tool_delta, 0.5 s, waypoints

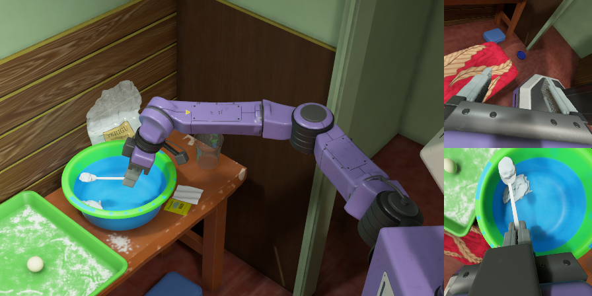R -176 1078 1181, -37 93 2, 1 -2 100, 7. L 12 1109 585, 15 58 80, 96 -27 1, 94. Camera 1713, 3 63 77, 100 -4 0

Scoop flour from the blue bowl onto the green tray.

R530420502490488455493 L500500500
